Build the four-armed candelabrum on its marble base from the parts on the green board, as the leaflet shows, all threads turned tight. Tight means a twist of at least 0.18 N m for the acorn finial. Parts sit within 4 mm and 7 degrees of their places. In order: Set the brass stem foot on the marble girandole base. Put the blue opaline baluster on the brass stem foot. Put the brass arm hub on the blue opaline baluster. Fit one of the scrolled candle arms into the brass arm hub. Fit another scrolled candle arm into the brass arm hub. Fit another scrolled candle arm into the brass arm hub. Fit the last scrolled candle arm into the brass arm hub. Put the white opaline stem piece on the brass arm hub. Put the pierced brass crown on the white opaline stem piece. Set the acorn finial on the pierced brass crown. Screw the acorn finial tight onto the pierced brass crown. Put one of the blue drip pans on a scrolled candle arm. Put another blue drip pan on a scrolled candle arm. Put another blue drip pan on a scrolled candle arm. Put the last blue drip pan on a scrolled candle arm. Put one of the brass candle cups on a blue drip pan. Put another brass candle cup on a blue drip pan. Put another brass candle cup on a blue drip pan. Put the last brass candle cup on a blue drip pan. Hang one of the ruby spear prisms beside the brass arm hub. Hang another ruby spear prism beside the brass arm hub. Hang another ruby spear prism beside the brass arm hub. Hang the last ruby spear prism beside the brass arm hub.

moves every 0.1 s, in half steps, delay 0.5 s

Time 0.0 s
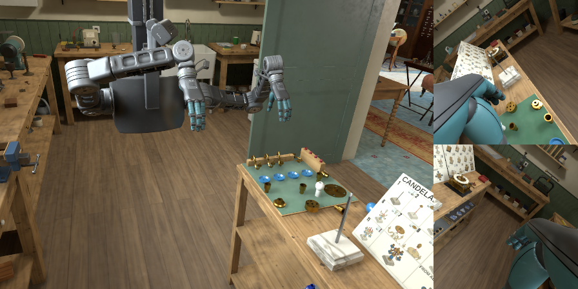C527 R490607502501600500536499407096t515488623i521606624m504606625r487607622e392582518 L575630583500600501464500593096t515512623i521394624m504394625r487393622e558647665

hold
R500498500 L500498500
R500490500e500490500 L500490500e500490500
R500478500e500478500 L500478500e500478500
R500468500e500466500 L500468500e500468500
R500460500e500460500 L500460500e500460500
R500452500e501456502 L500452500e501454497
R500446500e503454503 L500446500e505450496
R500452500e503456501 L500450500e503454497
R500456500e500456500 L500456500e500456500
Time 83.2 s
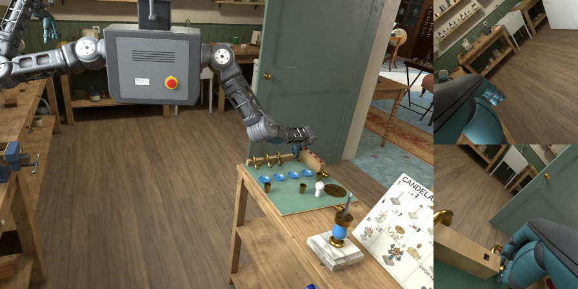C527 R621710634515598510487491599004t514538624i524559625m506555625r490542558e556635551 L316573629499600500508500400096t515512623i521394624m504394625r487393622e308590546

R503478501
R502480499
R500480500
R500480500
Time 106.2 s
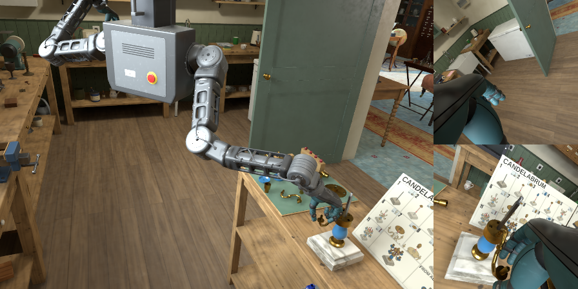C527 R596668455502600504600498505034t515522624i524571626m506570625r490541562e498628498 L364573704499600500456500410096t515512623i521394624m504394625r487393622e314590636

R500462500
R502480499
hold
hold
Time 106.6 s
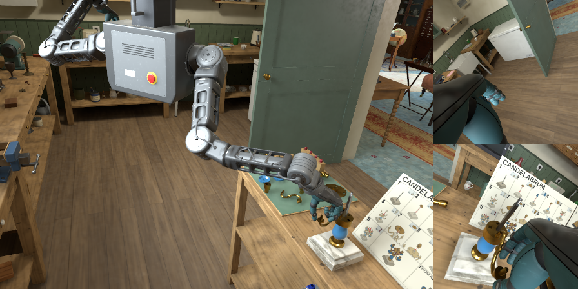C527 R596666455502600504600498505033t515523625i524571626m506570625r490540566e497628498 L364573704499600500456500410096t515512623i521394624m504394625r487393622e314590636

hold
R499500526503506512500t500503500i500498500m500499500
R500500556505514524500t501510498i500495499m500496499r500500499
R501504585504522533500t500503500i500498500m500499500r499500500
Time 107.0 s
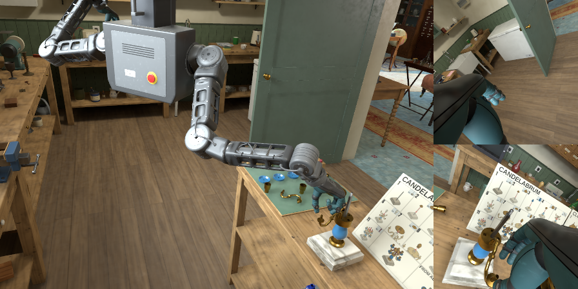C527 R596659455502600504600498505033t515523625i524571626m506570625r490540566e497625496 L364573704499600500456500410096t515512623i521394624m504394625r487393622e314590636

R500508603502528538500t501509498i500495499m500496499r500500498
R499518612498532539500t500499500i500498500m500497500r500500501
R499528614494536534500t500505498i500497499m500497499r500500499e524518517
R497542613491538527500t499497501i500500501m500499501r500500501
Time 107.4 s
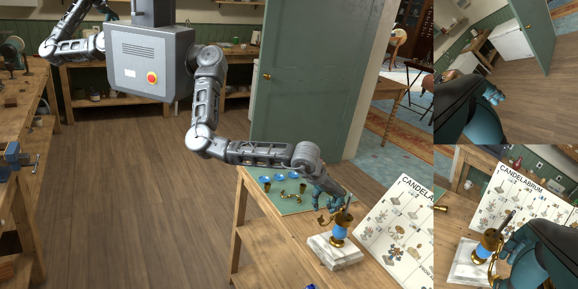C527 R596659458497600505600503502030t515525625i524569626m506570625r490540566e497625496 L363573704499600500456500410096t515512623i521394624m504394625r487393622e314590636

R494552612486538520500t500503500i500498500m500499500r500500499
R495558607484536513500t501509498i499495499m500496499r500500497
R494560605481536505500t500497501i500501500m500500501r500500501
R493562604479536495500m500501501
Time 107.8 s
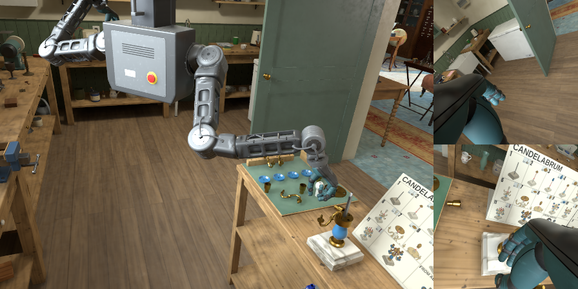C527 R595661479473596508594528482019t516531623i524565625m506566625r490540566e499625496 L364573704499600500456500410096t515512623i521394624m504394625r487393622e314590636

R491564604479536489500m500502501
R491562604482534481500e488536547
R491562604483532474500e492514518
R488558597488530468500e498496494
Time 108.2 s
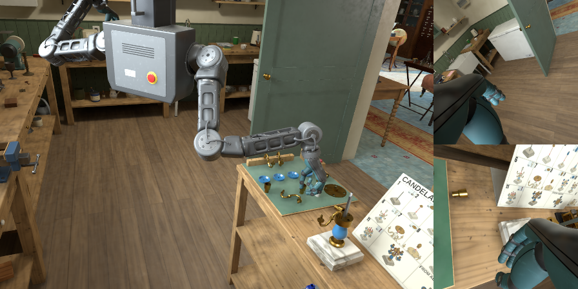C527 R594672502463593507581536455011t516536623i523561624m506563624r490540564e502632502 L364573704499600500456500410096t515512623i521394624m504394625r487393622e314590636

R487554587491528467500e506490487
R491542570495520472500e512494491
R494530550498514479500e513496495
R497516525502508489500e507498495
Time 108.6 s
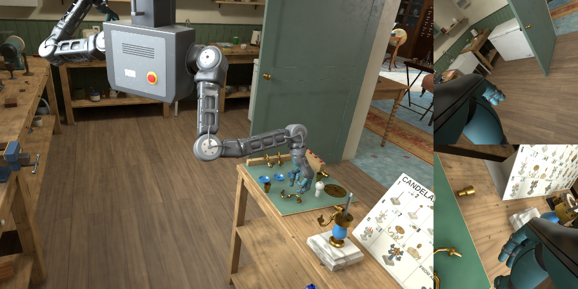C527 R592685524473596502570521431022t515528625i524565625m506565625r490540566e501640513 L364573704499600500456500410096t515512623i521394624m504394625r487393622e314590636

hold
hold
hold
R508518499500502500500
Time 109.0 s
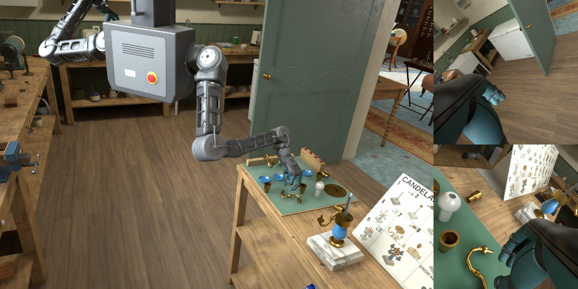C527 R591695540494600498559502420022t515528625i524565625m506565625r490540566e502639511 L364573704499600500456500410096t515512623i521394624m504394625r487393622e314590636

R515538500501502497500
R518546502503502497500
R515544500503504497500
R509538501
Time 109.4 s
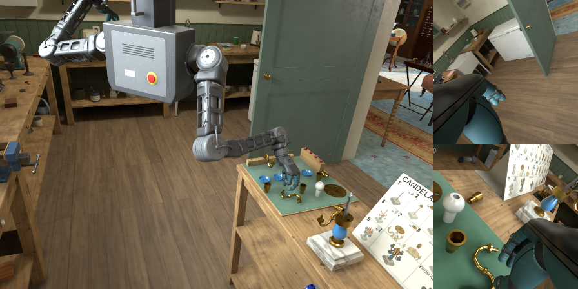C527 R591697542498600499557501418022t515528625i524565625m506565625r490540566e503639511 L364573704499600500456500410096t515512623i521394624m504394625r487393622e314591636

R505530502
R500518500
hold
hold
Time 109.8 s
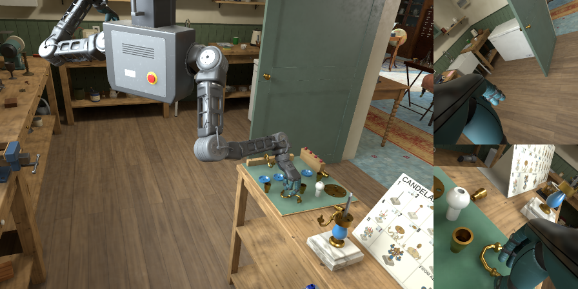C527 R594704542499600500556501417022t515528625i524565625m506565625r490540566e504641513 L364573704499600500456500410096t515512623i521394624m504394625r487393622e314591636

hold
hold
R500502500502500499500
R501504502
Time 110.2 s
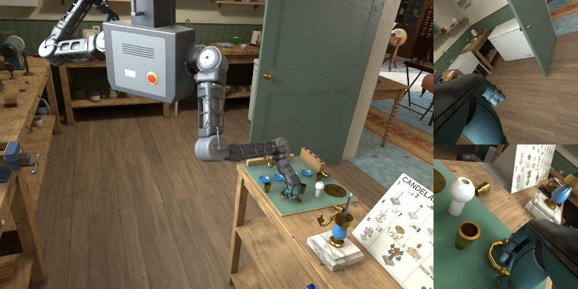C527 R595709543499600501555501417022t515528625i524565625m506565625r490540566e505642516 L364573704499600500456500410096t515512623i521394624m504394625r487393622e314591636

R500506500
R500506500
R500500500
Rm500501500
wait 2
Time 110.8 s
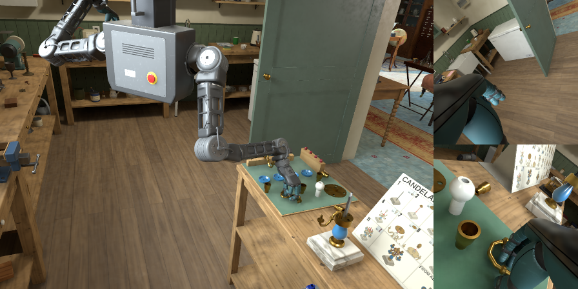C527 R595710543500600501555501417022t515528625i524565625m506565625r490540566e504642516 L364573704499600500456500410096t515512623i521394624m504394625r487393622e314591636

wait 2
R500502500t500504499i500498500m500498500
R500504500500498500500t500506500i500495500m500495500
hold
Rt500504500i500495500m500495500
Rt500505500i500495500m500495500
Rt500505500i500495500m500495500
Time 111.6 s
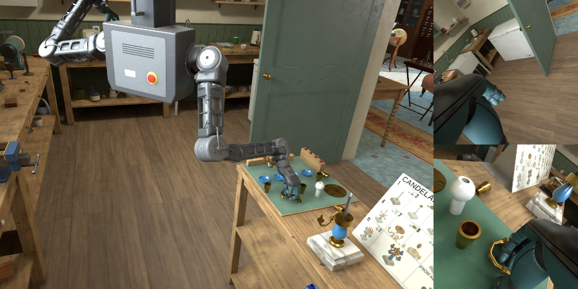C527 R595710543500600501555501417022t515528625i524565625m506565625r490540566e504642516 L364573704499600500456500410096t515512623i521394624m504394625r487393622e314591636

Rt500501500i500494500m500499500
Rt501510497i499496498m500496498r500500499
Rt502519493i498493497m499493496r500500497
Rt503526489i498490495m499490494
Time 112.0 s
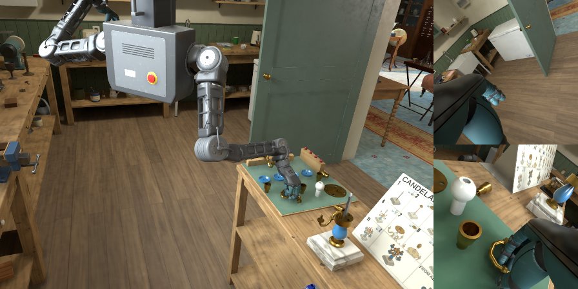C527 R595710543500600501556501417011t515533625i524560626m506560625r490540566e504642516 L364573704499600500456500410096t515512623i521394624m504394625r487393622e314591636

Rt503524490i498489495r500500497
Ri498487495m500488495r500500497
R500500500
R500478500r500500497
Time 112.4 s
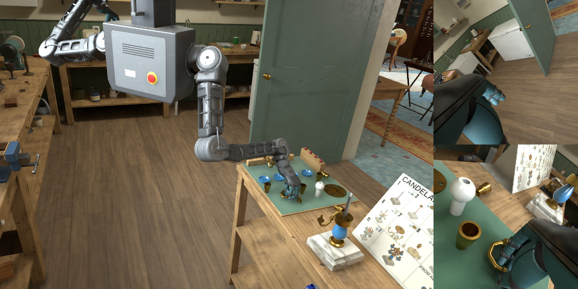C527 R595710543500600501556501417008t515534625i524558626m506557625r490540566e504642516 L364573704499600500456500410096t515512623i521394624m504394625r487393622e314591636

R502452495497500499500
R519436471483492494500r500501497
R536436445465482488500
R547440428453476484500e533460448
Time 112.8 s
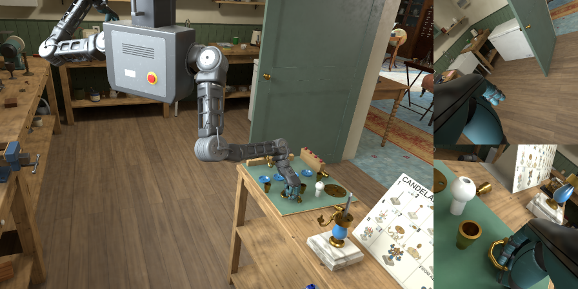C527 R595710543500600501556501417006t515536624i524558625m507558625r490540562e504642516 L364573704499600500456500410096t515512623i521394624m504394625r487393622e314591636

R551442422445474485500i497489496r500501498
R552444419442474488500
R551448422440474494500
R551450422438476496500e547448460
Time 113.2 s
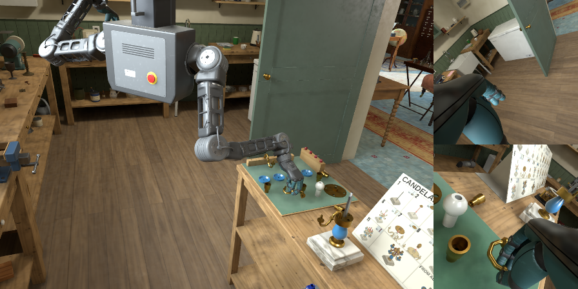C527 R597700539503600493559493419006t515536624i524557625m507557625r490541558e505641513 L363573704499600500456500410096t515512623i521394624m504394625r487393622e314591636

R553450421437476499500
R553450421439478502500
R549454423438480505500
R549454423436482508500e547448477
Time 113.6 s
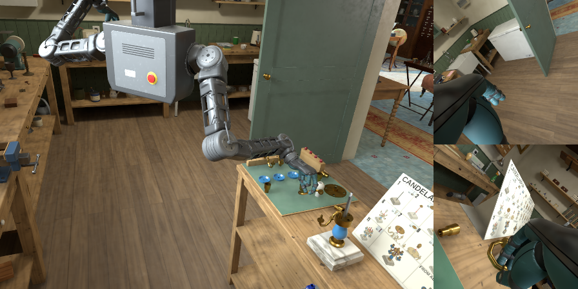C527 R608688521516589458570459441006t515536624i524557625m507557625r490542556e512632503 L364573704499600500456500410096t515512623i521394624m504394625r487393622e314591636

R549454423435484510500e537458484
R551454422436486512500e512482493
R547458422439488513500e504494499
R539466423443490514500e499496498
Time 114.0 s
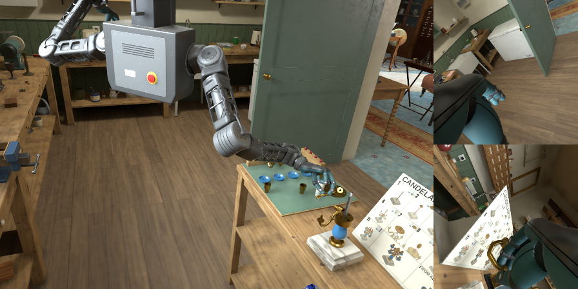C527 R620677503526563427577441476006t515536624i524557625m507557625r490542556e521622496 L364573704499600500456500410096t515512623i521394624m504394625r487393622e314590636

R529476426451492513500e505492496
R507500446471496509500e501496497
R488518468
R485518489
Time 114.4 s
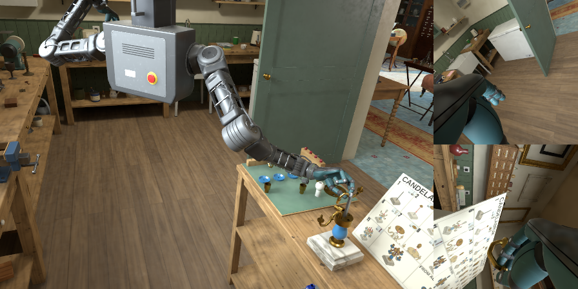C527 R630666487532526409582445513006t515536624i524557625m507557625r490542556e528614493 L364573704499600500456500410096t515512623i521394624m504394625r487393622e314591636

R492508497
hold
hold
R498502501500502496500
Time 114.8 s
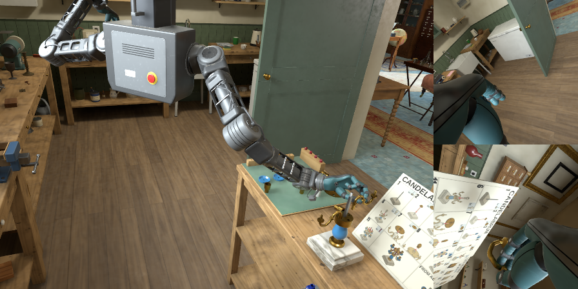C527 R635662474535502406585458531006t515536624i524557625m507557625r490542556e528613492 L364573704499600500456500410096t515512623i521394624m504394625r487393622e314591636

R497504499498504490500
R496506500497504488500
R496504500498504490500
hold
